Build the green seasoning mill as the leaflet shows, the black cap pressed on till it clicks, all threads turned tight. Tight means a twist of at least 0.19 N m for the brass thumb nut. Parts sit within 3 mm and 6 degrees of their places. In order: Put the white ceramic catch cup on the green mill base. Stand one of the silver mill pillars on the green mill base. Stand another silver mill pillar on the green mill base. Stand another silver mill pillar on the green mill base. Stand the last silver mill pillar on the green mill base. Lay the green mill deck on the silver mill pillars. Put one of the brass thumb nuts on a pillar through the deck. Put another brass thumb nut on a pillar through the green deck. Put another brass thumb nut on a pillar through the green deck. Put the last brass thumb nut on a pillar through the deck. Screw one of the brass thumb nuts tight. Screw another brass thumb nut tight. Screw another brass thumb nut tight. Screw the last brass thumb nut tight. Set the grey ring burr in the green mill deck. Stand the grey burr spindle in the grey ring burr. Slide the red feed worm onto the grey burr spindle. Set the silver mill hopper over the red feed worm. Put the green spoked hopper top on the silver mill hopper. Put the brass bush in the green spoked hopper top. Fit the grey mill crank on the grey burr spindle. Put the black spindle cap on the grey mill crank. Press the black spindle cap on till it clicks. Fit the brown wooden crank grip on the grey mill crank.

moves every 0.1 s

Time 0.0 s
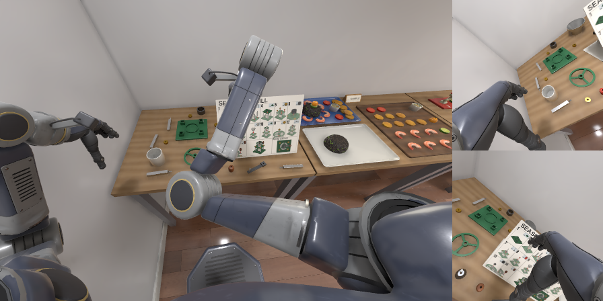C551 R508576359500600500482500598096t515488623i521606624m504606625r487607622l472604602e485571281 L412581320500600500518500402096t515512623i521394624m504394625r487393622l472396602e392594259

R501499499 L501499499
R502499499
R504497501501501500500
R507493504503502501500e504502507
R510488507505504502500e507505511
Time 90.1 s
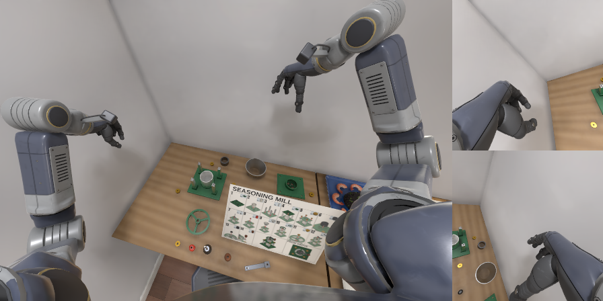C552 R549564359500600500458500591096t515488623i523605624m505606625r488564615l474579609e606565302 L406593338498600501516501401012t515472624i515434626m506457574r490460566l479461560e399600262

Rr502475453l504461454
Rl502488462
Rr500500493
Rt500501500i500499500m500499500r500501497l501500495
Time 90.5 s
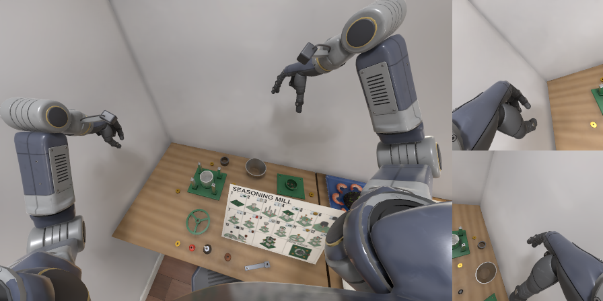C551 R549563359500600500458500591096t515488623i524605624m506606625r490539568l478539562e606565302 L406593338498600501516501401012t515472624i515434626m506457574r490460566l479461560e398600262

R500503499500502500500t500509501i500492501m500491500l500500498
R502508499500505500500t500511501m500488500
R506516497500511500500t500508501i500493501m500495500l500500499
R509525496500517500500t500504500i500496500m500496500
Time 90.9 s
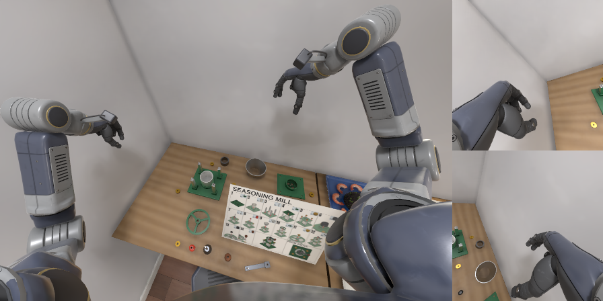C552 R550566359500600500463500593085t515497624i524598625m506597625r490540566l478539560e607567300 L406593338498600501516501401012t515472624i515434626m506457574r490460566l479461560e399600262

R512534495500522500500t500509501i500494501m500496500r500500499l501500499
R514540495500527500500t500501500i500498500m500497500r500499500
R516543495500529499500r500499500e502521486
R517544494500530499500r500500501e501521486
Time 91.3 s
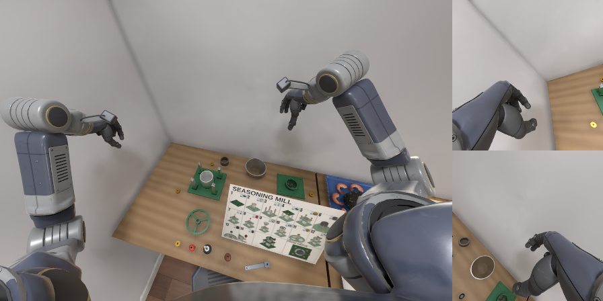C551 R555582358500600499499501600076t515502625i524593626m506594625r490540566l479539559e608577294 L406593338498600501516501401012t515472624i515434626m506457574r490460566l479461560e398600262

R517544493500530500500e497523487
R516543493500529500500e494524489
R517543493500529499500e493523490
R518544494500530499500e491523491
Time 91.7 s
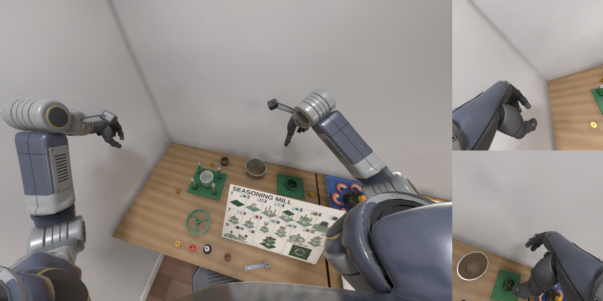C551 R564604355500600499547501588079t515500624i524594626m506594625r490540567l479539559e606588288 L406593338498600501516501401012t515472624i515434626m506457574r490460566l479461560e399600262

R518544494500530500500e489523492
R517544494500530500500e488523492
R517543494501530499500e486522493
R517543493500529499500e485520494
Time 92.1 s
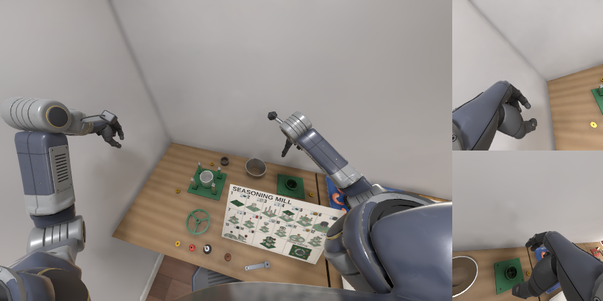C551 R571621354500600499578501562079t515499624i524594626m506594625r490540567l479539559e601598284 L406593338498600501516501401012t515472624i515434626m506457574r490460566l479461560e399600262

R517544493500529500500e484519495
R517544493500530500500e483518496
R518544494500530499500e482517498
R518544494500529499500e482514500
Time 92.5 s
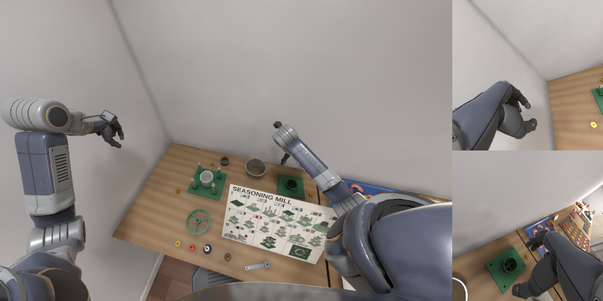C551 R578641351500600499598500522080t515499624i524594626m506594625r490540567l479539559e594606282 L406593338498600501516501401012t515472624i515434626m506457574r490460566l479461560e399600262

R517543494501529500500e483512502
R517543494501530500500e483509505
R518544493500530500500e483506508
R518543493500529500500e485503512
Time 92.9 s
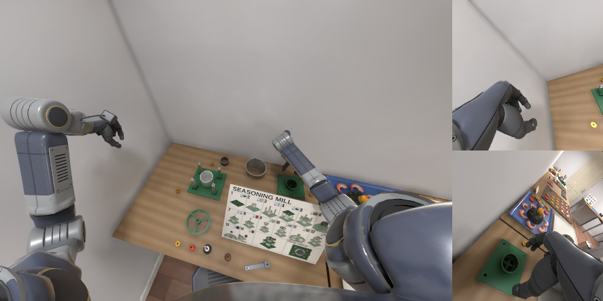C551 R586661349500600500597500477080t515499624i524594626m506594625r490540567l479539559e587611283 L406593338498600501516501401012t515472624i515434626m506457574r490460566l479461560e399600262

R516540494500527500500e487500514
R514535495501524500500
R511526496501518499500
R507517497500512499500
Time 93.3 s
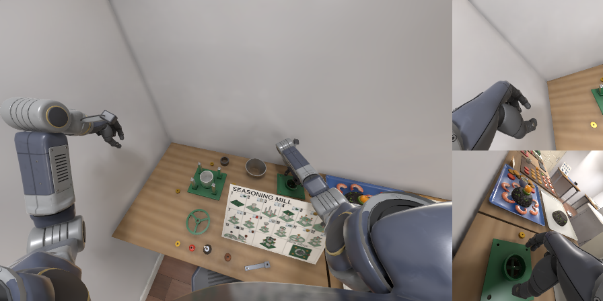C552 R593679347500600500580500440080t515499624i524594626m506594625r490540567l479539559e581610288 L406593338498600501516501401012t515472624i515434626m506457574r490460566l479461560e399600262

R504508498500506500500
R502502498
hold
R500499498500500500500
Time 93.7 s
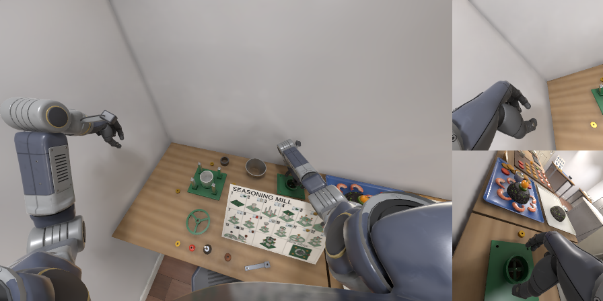C552 R594681347500600500576500435080t515499624i524594626m506594625r490540567l479539559e581610290 L406593338498600501516501401012t515472624i515434626m506457574r490460566l479461560e399600262

hold
R499502499
R499505499
R499510498
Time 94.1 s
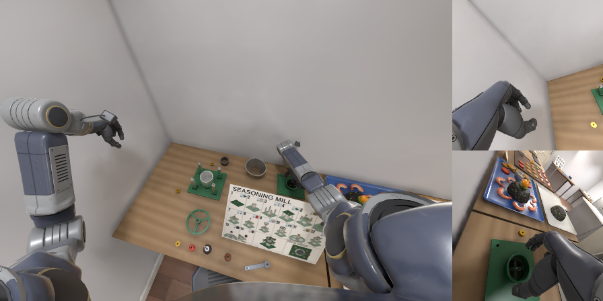C551 R594682347500600500576500435080t515499624i524594626m506594625r490540567l479539559e580610290 L406593338498600501516501401012t515472624i515434626m506457574r490460566l479461560e399600262

R499515497
R499518497
R499517498501501500500
R500513499
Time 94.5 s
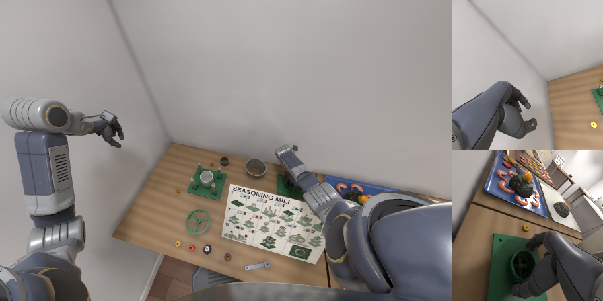C551 R594691346500600500576500434080t515499624i524594626m506594625r490540567l479539559e577610292 L406593338498600501516501401012t515472624i515434626m506457574r490460566l479461560e399600262

R500507499
R500503499
hold
hold
hold
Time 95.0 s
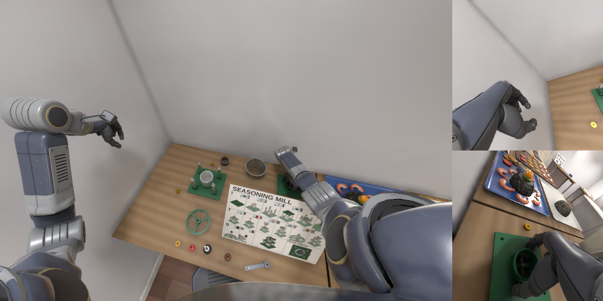C551 R594692346500600500575500434080t515499624i524594626m506594625r490540567l479539559e576610293 L406593338498600501516501401012t515472624i515434626m506457574r490460566l479461560e399600262

hold
hold
R499499499
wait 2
Rt500501500m500499500
Rt500505500i500496500m500495500
hold
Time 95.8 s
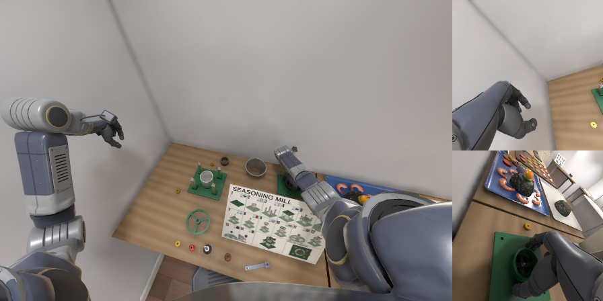C551 R593692346500600500575500434077t515501624i524593626m506593625r490540567l479539559e576610293 L406593338498600501516501401012t515472624i515434626m506457574r490460566l479461560e399600262

Rt500505500i500496500m500495500
Rt500505500i500496500m500495500
Rt500505500i500496500m500495500
Rt500505500i500496500m500495500
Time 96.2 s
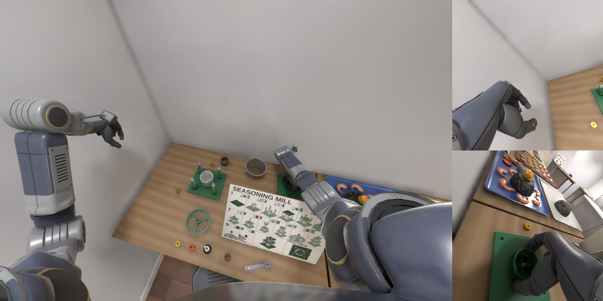C551 R593692346500600500575500434065t515507624i524588626m506586625r490540567l479539559e576610293 L406593338498600501516501401012t515472624i515434626m506457574r490460566l479461560e399600262

Rt500504500i500496500m500495500
Rt500499500i500496500m501500500
Rt500499500i500496500
Rt500507500i500498500m500497499r500500499
Rt501519499i499493500m500491499r500500497l500500498
Rt502529496i499487499m499486497
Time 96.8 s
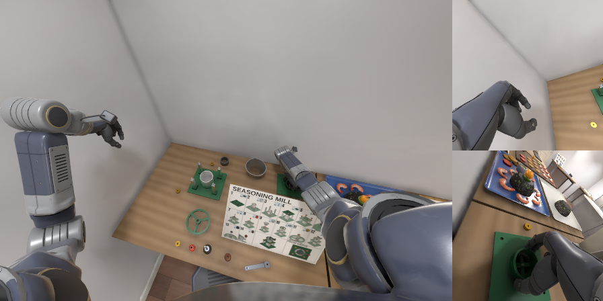C551 R593692346500600500576500434059t515510625i524584626m506584625r490540565l479539558e576610293 L406593338498600501516501401012t515472624i515434626m506457574r490460566l479461560e399600262

R500497499t502529495i499485498m500485497r500500497l501500497
R500493499t502529495i499484498m500484497r500500497
R497485499500497500500r500500497l501501498
R493475500500492500500r500500497l500500498
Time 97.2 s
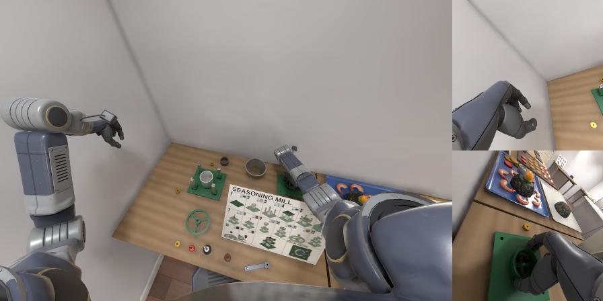C552 R592691345500600500577500436058t515510625i524583625m507583625r490540562l479540556e577611290 L406593338498600501516501401012t515472624i515434626m506457574r490460566l479461560e398600261

R486467500500486500500t501530494r500500497l500500498e511503486
R478458499500480500500e511504484
R473456499501475500500r500501497l500501498e509505483
R469458500501472500500e507503486
